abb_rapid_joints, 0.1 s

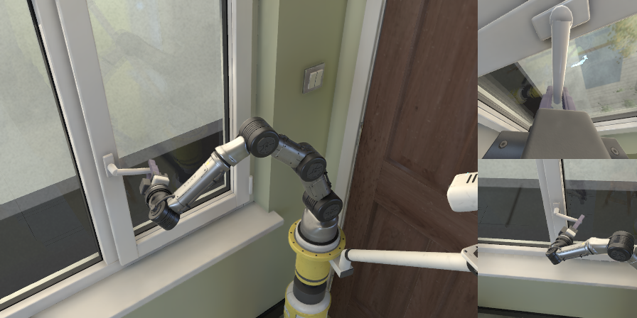R joints -5 23 18 86 -80 91 63, 451 -200 1124, -4 -99 -13, -42 -10 90, 17. Camera 561 825 1908, -28 -75 -60, -94 35 0
MoveAbsJ [-4.6,22.9,18.4,86.4,-79.8,90.8,63.1], vmax, fine, tool0;
g_MoveTo 17.4;

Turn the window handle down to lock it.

MoveAbsJ [-4.4,24.0,19.6,84.7,-78.2,85.9,72.6], vmax, fine, tool0;
g_MoveTo 0.0;
